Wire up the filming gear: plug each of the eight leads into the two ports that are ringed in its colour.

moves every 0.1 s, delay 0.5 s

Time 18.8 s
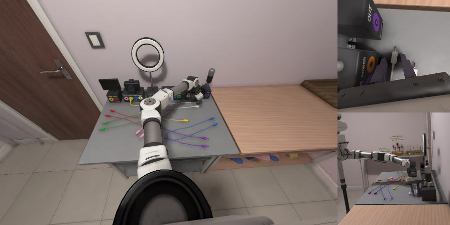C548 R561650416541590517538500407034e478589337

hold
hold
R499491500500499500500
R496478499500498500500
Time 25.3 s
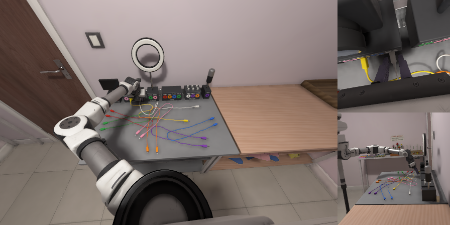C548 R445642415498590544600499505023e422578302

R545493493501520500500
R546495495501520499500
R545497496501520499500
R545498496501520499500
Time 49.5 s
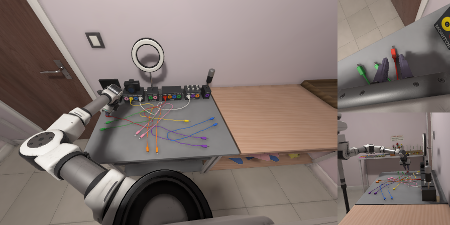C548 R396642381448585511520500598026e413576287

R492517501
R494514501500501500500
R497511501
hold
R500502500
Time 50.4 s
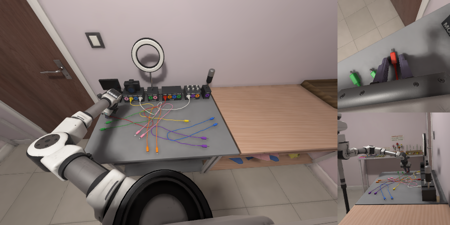C548 R392650382448585511521500598026e413580287

hold
hold
hold
hold
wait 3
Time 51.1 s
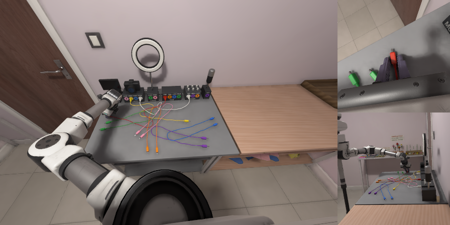C548 R392650382448585512521500598013e413581287

R502492500500502500500
R503484501500505500500
R504480502500510500500
R504481504500515500500
R504483506500519500500
R504484508500520500500
R504487509500520500500
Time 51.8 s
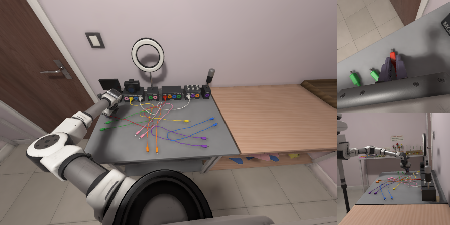C548 R392649382449585513523500597012e413580287

R505488512500519500500
R504489514500519500500
R504491515500520500500
R503494515500520500500
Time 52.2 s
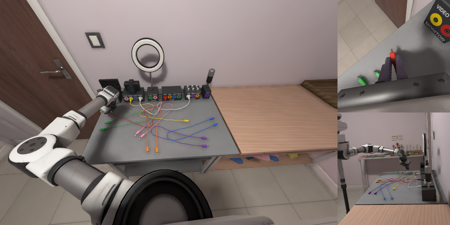C548 R394641384452585523544500590012e411575282

R503497516500520499500
R503499518500519499500
R503501518501519500500
R503503517501520500500
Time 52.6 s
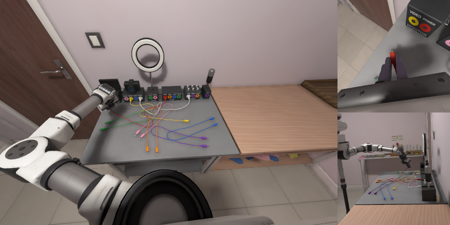C548 R396636389461585535567500574012e410573279

R503505516500520500500
R502506516500520500500
R502507516500519501500
R501508513500517500500
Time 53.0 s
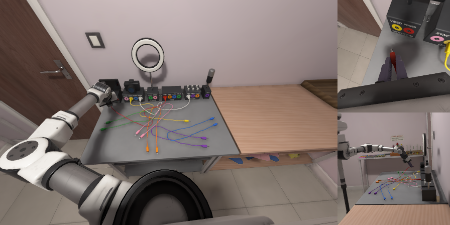C548 R397635396472585545585500553012e410574279

R501507511500515500500
R500507508500512500500
R500506507500509501500
R500506507
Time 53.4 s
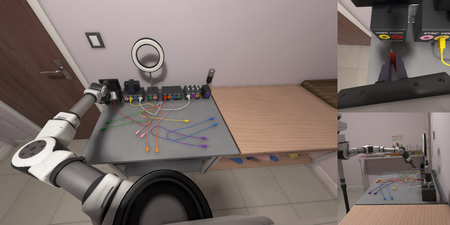C548 R399637402486585551596499527012e411578282

R499505506500502500500
R500504504
R500502502
hold
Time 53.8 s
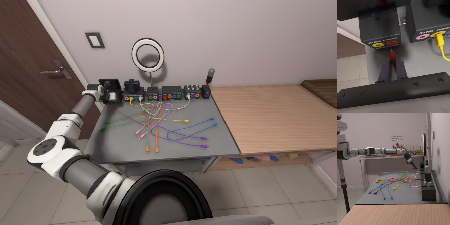C548 R399640407496585553600500508012e413583286

hold
hold
R499500501
R499500503
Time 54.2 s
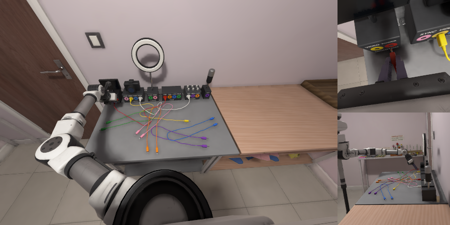C548 R399642409498585553600500505012e414585288

R499500506
R499500507
R500500508
R500501509
R499501511
R499502512
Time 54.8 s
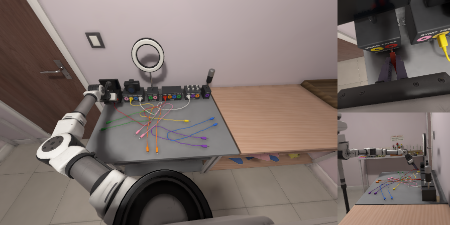C548 R399642410498585553600500505012e415585290

R499502510
hold
hold
R499501503
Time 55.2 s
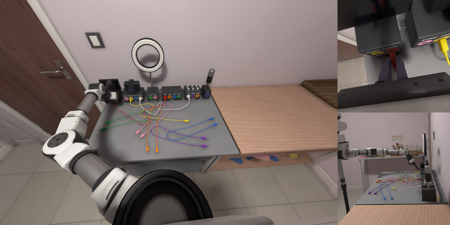C548 R399642413498585552600499505012e416585293

R500500499
R500500498
hold
hold
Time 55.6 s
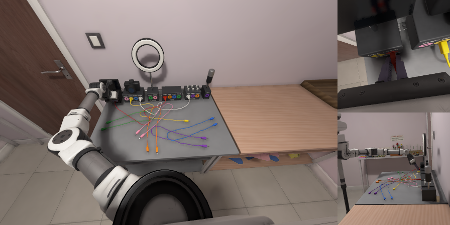C547 R399642414498586551600499505012e418585296

R500500499500500500511
hold
hold
hold
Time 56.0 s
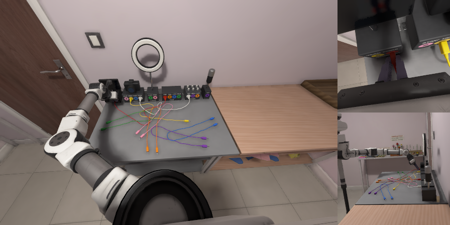C548 R399642413498585553600500505012e417585293

R500499498
R500493493500499500500
R501486486500497500500
R501483483500491500500
R501486483500484500503
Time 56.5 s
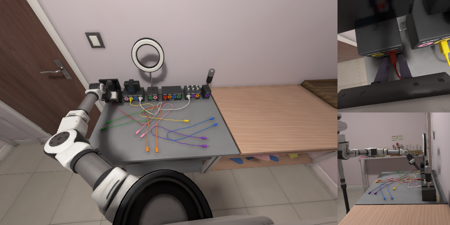C548 R399642413498585553600500505023e417585293

R502490485500481500500
R502492486500480500500
R502493487500480500500
R502494486500480500500
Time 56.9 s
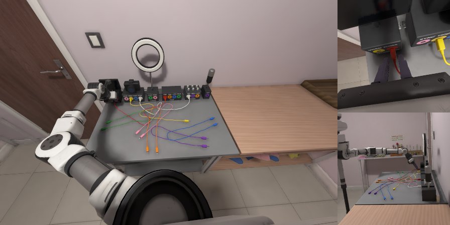C548 R399638409496585553600500508023e415583290

R502495486500480499500
R502495485500479499500
R502496485500479500500
R502497485500480500500
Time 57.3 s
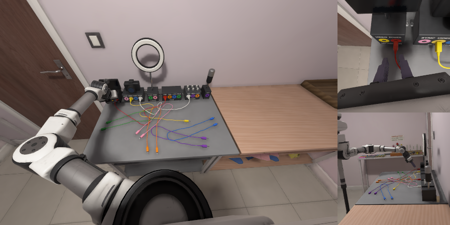C548 R399634403482585550594500534026e411576284

R503498486500480500500
R503499485500480500500
R503500485500480500500
R502501484500480500500
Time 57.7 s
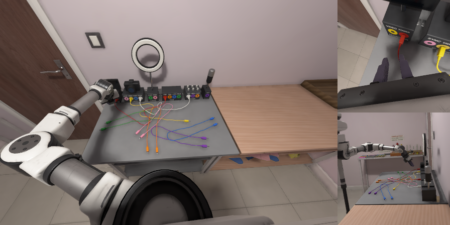C548 R400632397469585543580499560026e411571282

R502502485499480500500
R502502485499480500500
R503503485500479500500
R503504485500479500500
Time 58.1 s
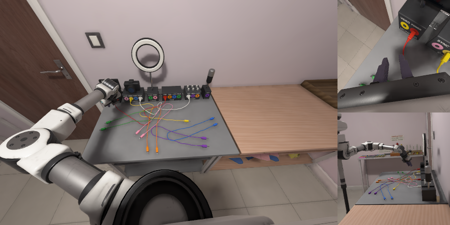C548 R401631391458585533560499580026e411569283

R502505485500480500500
R502505486500480500500
R502506486500480500500
R502508486499480500500
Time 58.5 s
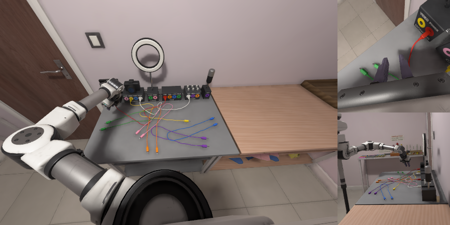C548 R402632384450585517532500595026e413568286

R501509487499480499500
R501510488500481499500
R500510490500482500500
R499509492500485500500
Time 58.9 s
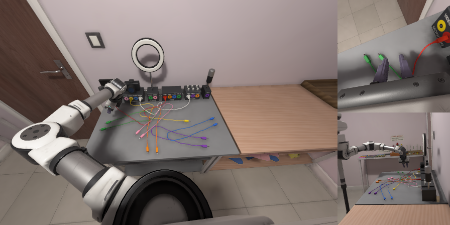C548 R403634378447585502503499600026e414569289

R499508495499488500500
R499506496500491500500
R499505497500494500500
R498505498500497500500
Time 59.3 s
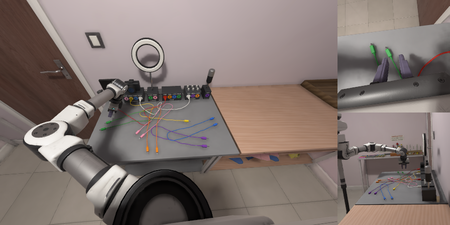C548 R403638373449585488476500597026e416572292

R499504499
R499503500
R500501500
R500501500500499500500
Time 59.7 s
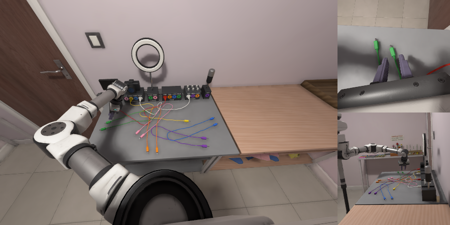C548 R403641371451585481464500593026e417574294

hold
R500500500500500500500
R500500500
R496505498500498500500
